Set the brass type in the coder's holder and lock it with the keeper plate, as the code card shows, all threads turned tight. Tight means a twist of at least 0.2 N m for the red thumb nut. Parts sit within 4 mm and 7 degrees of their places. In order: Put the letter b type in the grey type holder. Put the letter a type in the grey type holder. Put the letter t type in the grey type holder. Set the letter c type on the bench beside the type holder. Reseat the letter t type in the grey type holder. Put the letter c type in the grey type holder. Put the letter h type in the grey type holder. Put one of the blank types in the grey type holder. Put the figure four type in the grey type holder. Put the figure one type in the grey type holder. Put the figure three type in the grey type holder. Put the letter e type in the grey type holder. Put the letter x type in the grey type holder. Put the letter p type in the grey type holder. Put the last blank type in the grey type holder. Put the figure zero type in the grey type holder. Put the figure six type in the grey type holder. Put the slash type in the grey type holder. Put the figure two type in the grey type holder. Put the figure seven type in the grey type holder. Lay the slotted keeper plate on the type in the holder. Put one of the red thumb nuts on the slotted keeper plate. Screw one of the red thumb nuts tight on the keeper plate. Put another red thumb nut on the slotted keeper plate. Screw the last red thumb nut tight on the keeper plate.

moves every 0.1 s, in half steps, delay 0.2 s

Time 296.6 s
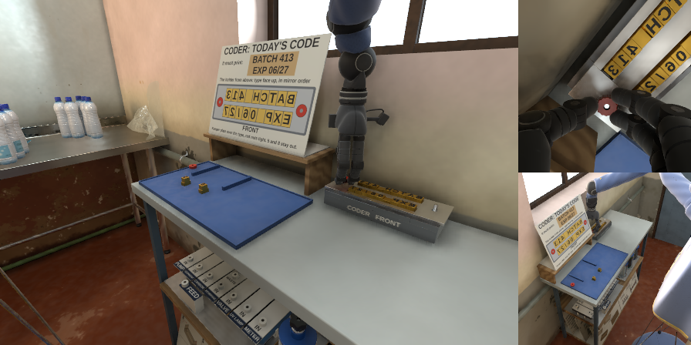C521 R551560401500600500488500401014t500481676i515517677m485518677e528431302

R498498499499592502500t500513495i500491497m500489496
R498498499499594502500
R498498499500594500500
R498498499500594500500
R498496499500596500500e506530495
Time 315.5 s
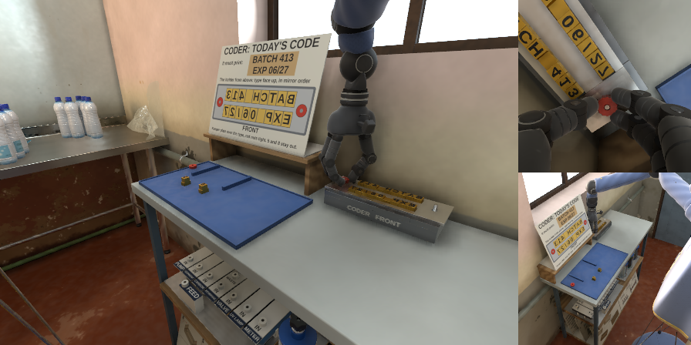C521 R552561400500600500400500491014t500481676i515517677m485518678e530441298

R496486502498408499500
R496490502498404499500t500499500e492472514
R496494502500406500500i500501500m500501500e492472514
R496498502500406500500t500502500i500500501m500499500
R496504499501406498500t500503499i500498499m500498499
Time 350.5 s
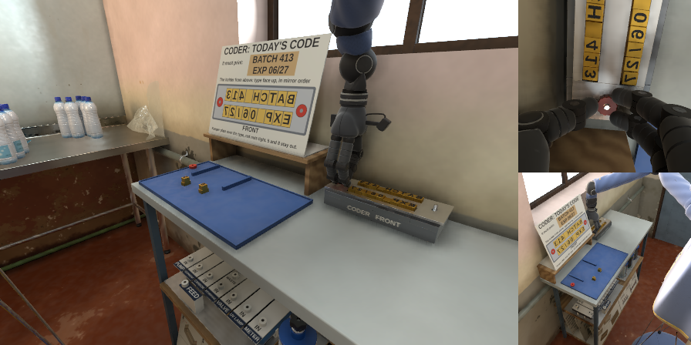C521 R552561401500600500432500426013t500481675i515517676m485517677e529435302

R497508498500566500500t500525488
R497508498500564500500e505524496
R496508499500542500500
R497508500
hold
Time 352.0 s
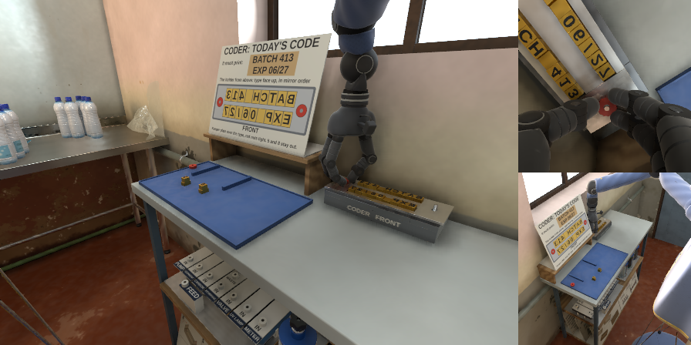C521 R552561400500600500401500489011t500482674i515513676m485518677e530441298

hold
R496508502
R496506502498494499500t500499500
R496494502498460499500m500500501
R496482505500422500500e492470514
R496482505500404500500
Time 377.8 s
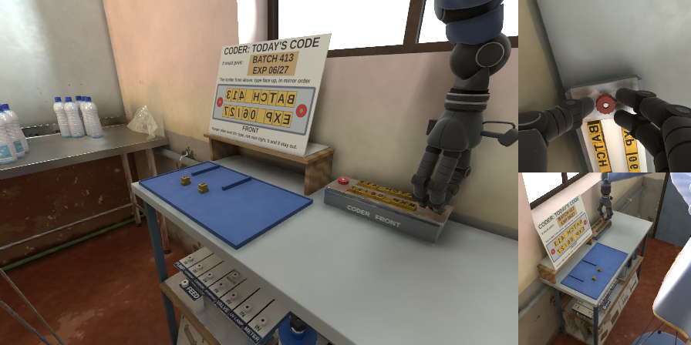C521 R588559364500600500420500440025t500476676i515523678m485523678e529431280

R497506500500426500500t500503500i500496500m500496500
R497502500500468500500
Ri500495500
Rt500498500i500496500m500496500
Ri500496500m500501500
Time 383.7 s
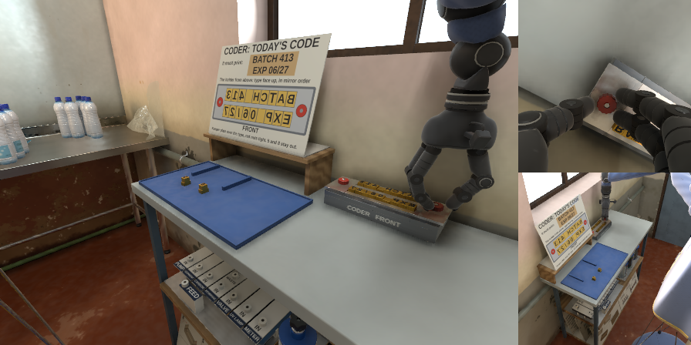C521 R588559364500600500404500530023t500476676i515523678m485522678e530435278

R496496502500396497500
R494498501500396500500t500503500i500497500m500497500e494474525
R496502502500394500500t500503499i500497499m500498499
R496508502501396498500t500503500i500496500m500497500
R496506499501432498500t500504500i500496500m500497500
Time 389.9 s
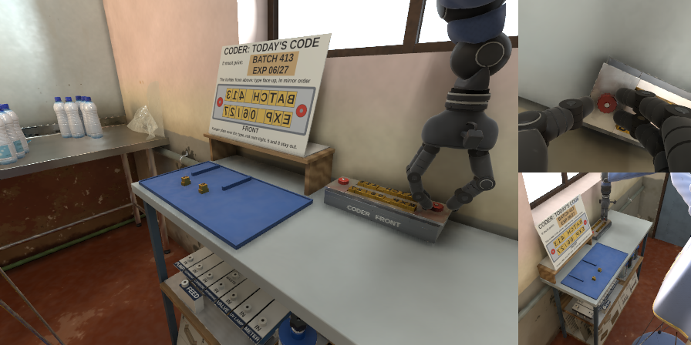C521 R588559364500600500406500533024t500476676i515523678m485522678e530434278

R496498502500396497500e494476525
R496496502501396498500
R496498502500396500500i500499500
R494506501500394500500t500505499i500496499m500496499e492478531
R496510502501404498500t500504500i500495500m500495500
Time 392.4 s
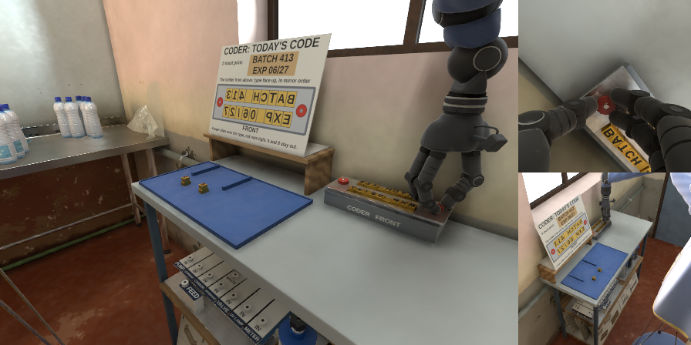C521 R588561364500600500400500505014t500480676i515516677m485517678e530433279

R497502498502604501500t500512496m500489496e508536496
R497502498500604503500
R495502496500604503500
R495502496502604501500e505530494
R497502498500602500500
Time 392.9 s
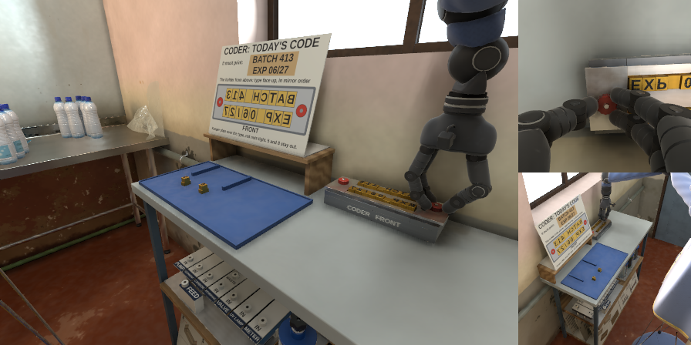C521 R588561364500600500437500578014t500480676i515516677m485517678e531440276

R496502499500602500500
R496502499502604501500
R496502499502604501500e504530495
R497502498502604501500
R496502499502604501500
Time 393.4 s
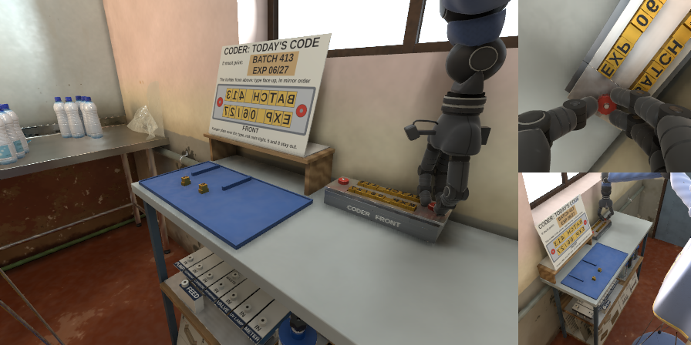C521 R587561364500600500533500594014t500480676i515516677m485517678e532447274

R496502499502604501500e504530498
R498500499502602501500
R497502500500602500500e502522501
R497502498500574500500
R497500498500536500500
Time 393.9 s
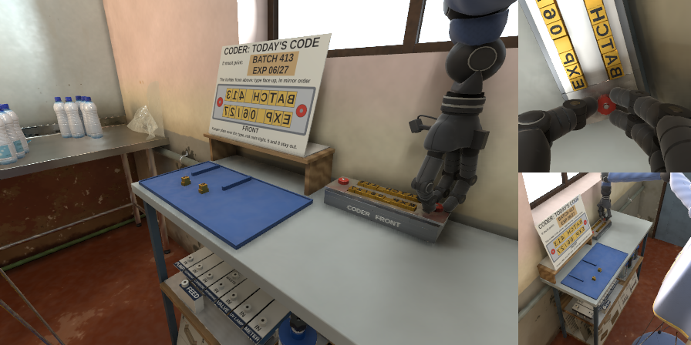C521 R587561364500600500592500540013t500480676i515516677m485517678e533452273

hold
hold
Rt500511496i500491497m500490496
Rt500505498i500496498m500495498
Rt500499500i500501500m500501500
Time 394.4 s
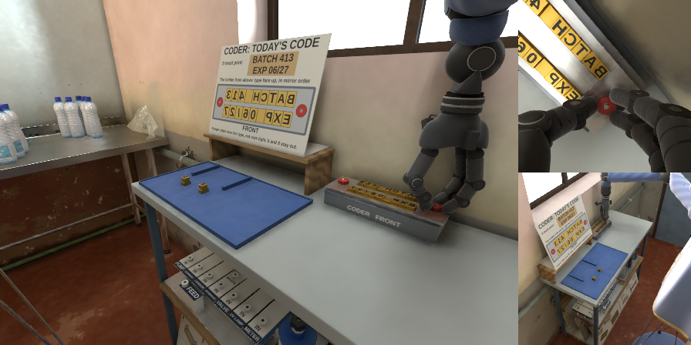C521 R587561365500600500600500499013t500480676i515515677m485517678e533453273

Rt500498500i500502500m500502500
R497500498500500500500t500499500i500500499m500501500
R498496496500472500500t500499500i500501500m500501500
R498488496501434498500t500497500i500502500m500503500
R498484496500410497500t500497500i500503500e499484502
R498486496498402499500e499480509
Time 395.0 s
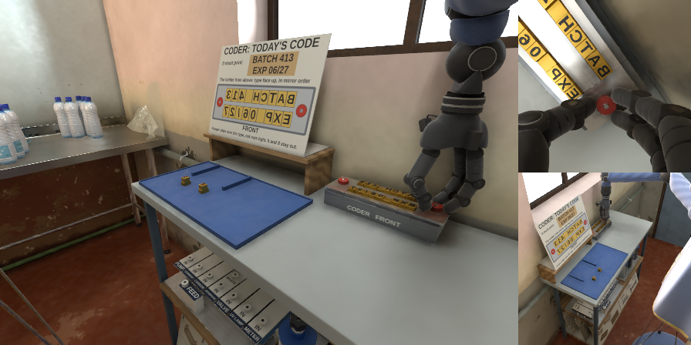C521 R587561364500600500599500514018t500478676i515518677m485519678e533453273

R498492499500400500500t500501500i500501500e499482512
R498496499500400500500t500501500i500502500m500501500e499484512
R498496499498400499500
R500496500500400497500t500499501i500502501
R498498499500402500500m500501501e498482513
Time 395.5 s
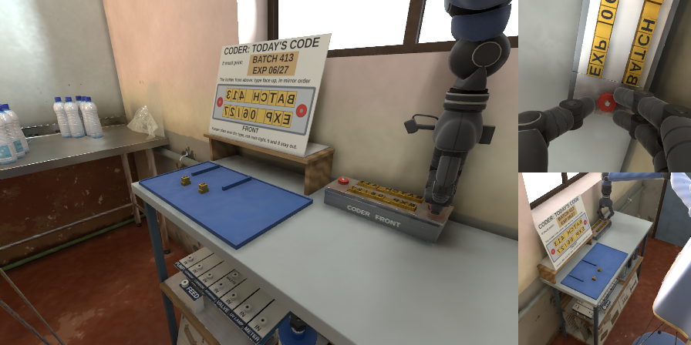C521 R587559364500600500550500587022t500477676i515520677m485522678e532447273

R498496499500402500500
R499494502500400497500i500501500
R499496502500400497500
R499496502498400499500e498480520
R499496502498400499500
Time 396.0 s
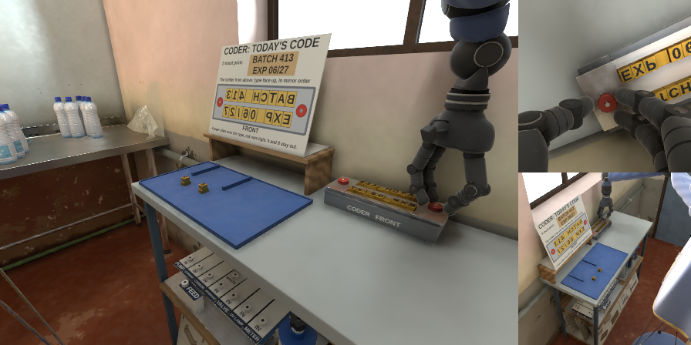C521 R588559364500600500462500592025t500475677i515522678m485523678e531442274

R498496503500400500500
R497496500500398500500e496478519
R499496502501396498500
R498494503500396497500
R496496502498398499500e494476525
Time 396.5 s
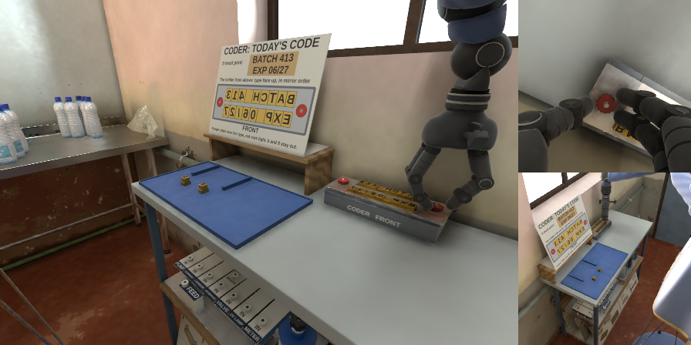C521 R588559364499600500403499524025t500476677i515523678m485523679e530435278

R498496503500396500500
R496496502500396500500
R497500500501396498500t500502499i500499499m500498499e492474524
R494506501501394498500t500507498i500496499m500495498
R494510501500406497500t500506500i500495500m500494500
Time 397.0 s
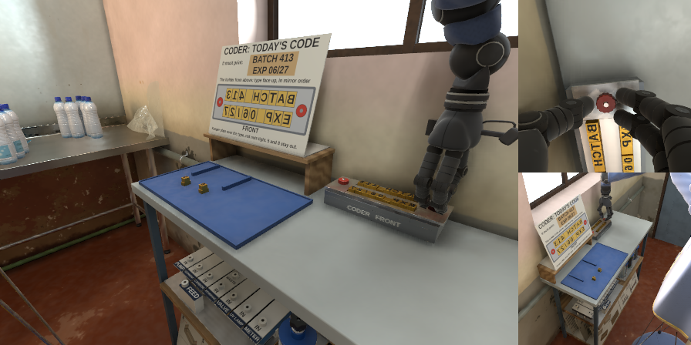C521 R588559365499600500424499435025t500476677i515523678m485523679e528427282

R494506501500444497500
Rt500498501i500497501m500497501
R497502498t500501500i500499500m500499500
Rt500507497i500496498m500496498
Rt500514495i500493497m500493497
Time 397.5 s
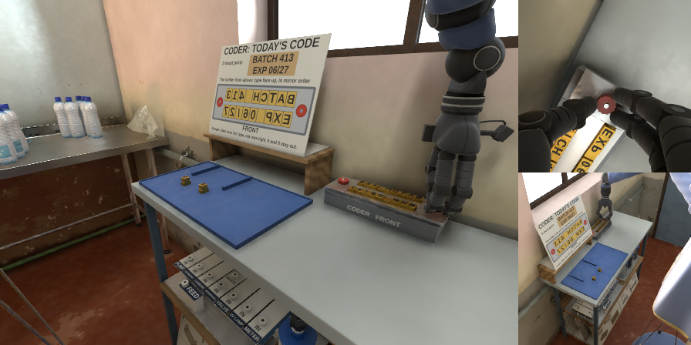C521 R587561365500600500470500405017t500479677i515519678m485518678e526422286

R498502499499514502500t500516493i500491496m500490496
R498502499499552502500i500491497e511538491
R500500497500586500500t500514495
R499500494500602500500i500491497
R498500496500608500500
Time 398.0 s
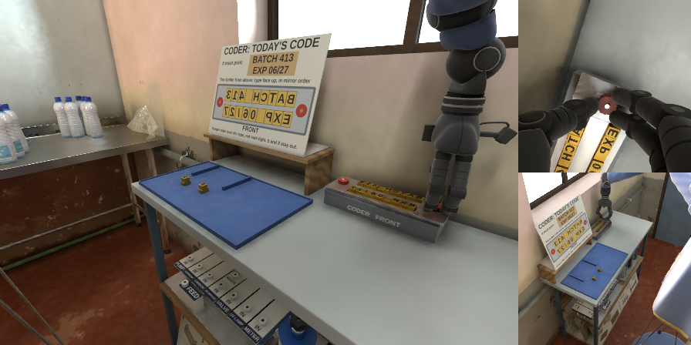C521 R588561365500600500448500414013t500481676i515517677m485517677e527424285

R498500496500610500500e511542488
R498500496500610503500
R496500495500608503500
R496500495499608502500e507538493
R495500496500606500500
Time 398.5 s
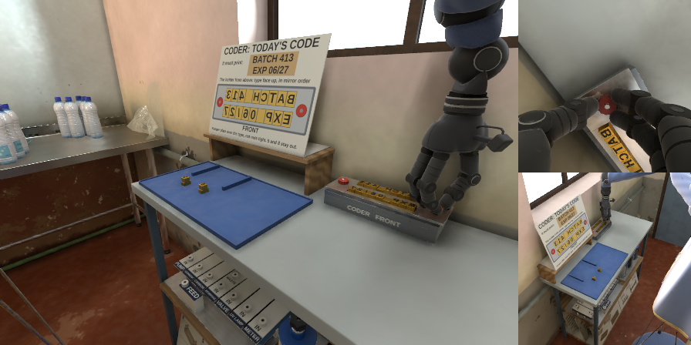C521 R588561365500600500400500493013t500481676i515517677m485518678e530434279

R496500499500604500500i500494498m500486495e507534497
R496500499500606503500
R496500499500606503500
R496500499500606500500e505532496
R497500500500606500500
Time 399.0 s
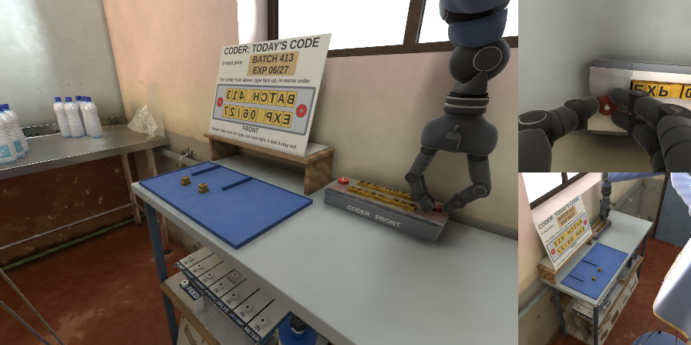C521 R588561364500600500435500576013t500482676i515515677m485519678e531441276

R497500500502606501500e504528498
R497500500502604501500
R498500499500604500500
R498500499500606500500e503526500
R500500500502606501500
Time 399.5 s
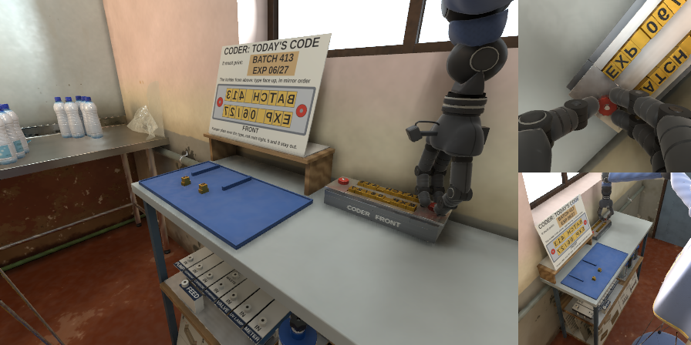C521 R587561364500600500522500598013t500482676i515515677m485519678e532447273

R500500500502580501500
R500500497500542500500
Ri500497499
hold
hold
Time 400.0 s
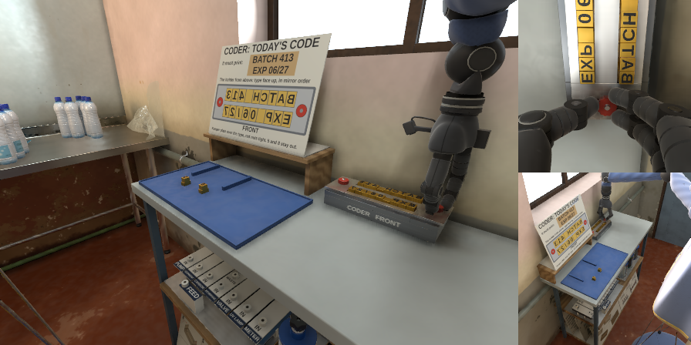C521 R586561364500600500575500566013t500482676i515514677m485520678e533451273

R502500497500528500500
R501500498500568500500
R500500497500594500500e502518501
R501500496500602500500
R501500496500578500500i500500501m500484494
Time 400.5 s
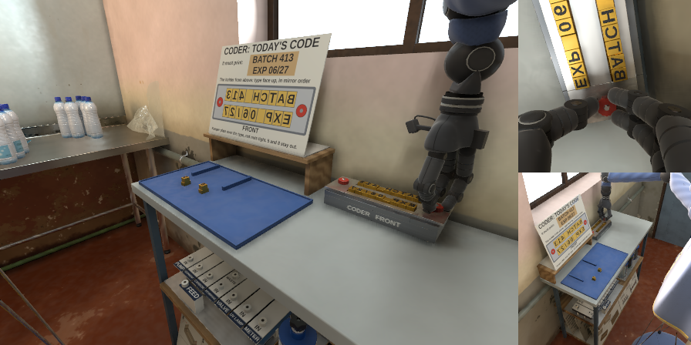C521 R586561365500600500591500541012t500482676i515513676m485519678e533453273

R499502494500540500500
Ri500504502
hold
Rt500512495i500504501
Rt500506498i500502501m500492498
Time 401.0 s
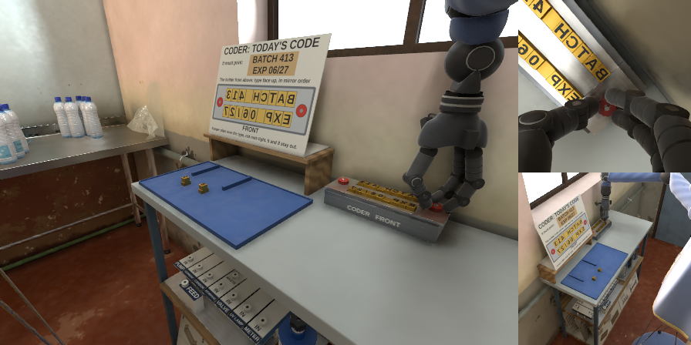C521 R586560365500600501600500500010t500483676i515510675m485520678e533455272

Rt500499500i500499500m500500501
Rt500498500i500501500m500502500
Rt500497500i500503501m500503500
Rt500497500i500505501m500503499
hold
Ri500506501m500503500
Rt500498500i500507502m500499500
R499496492498476499500i500508502m500499500
R497488490498436499500
R499484492498410499500i500507502e497464510
R498488496498402499500t500501500e495434524
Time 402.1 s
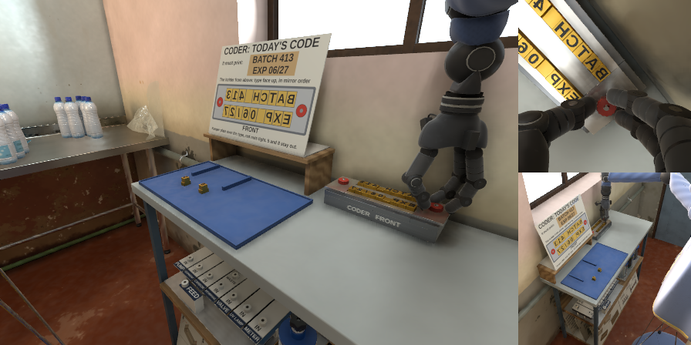C521 R587561365500600501600500506017t500478676i515512674m485523678e533455272

R497492500498408499500t500501500i500500501e494438525
R497504500500444500500t500500501i500502501e498478516
R497514498i500502501
R500514497500498500500t500499501i500503501
R498508499t500505500m500495500
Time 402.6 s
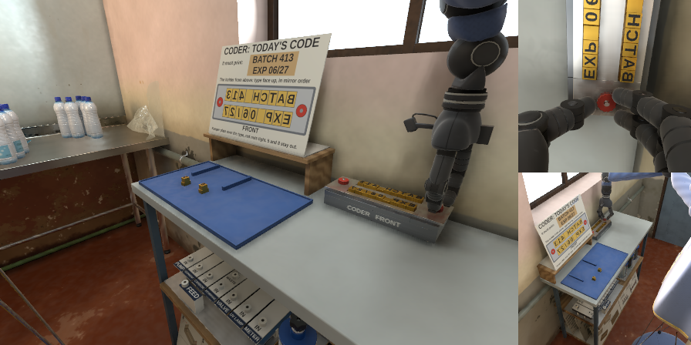C521 R587559364500600500569500573021t500478676i515519677m485523678e531443274

R497508500
Rm500495500
Rt500501500m500499500
Rt500511495i500491497m500491496
Rt500523489i500482493m500482492
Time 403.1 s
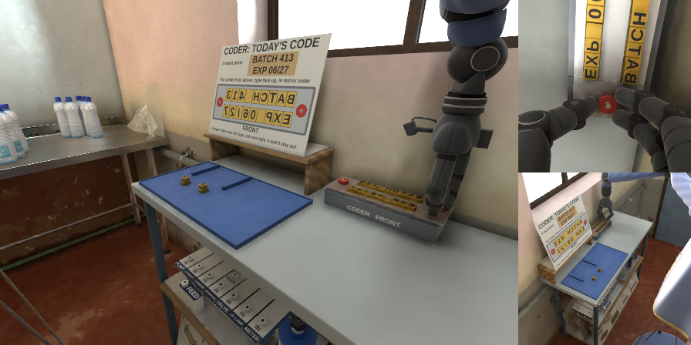C521 R587561364500600500568501574018t500480677i515522678m485520678e532444275

R497508500501508498500t500530485i500477491m500477490
R497506500501530498500t500527486
R496506502501554498500e503520500
R496506502500566500500t500526487m500481492
R498504503500564500500
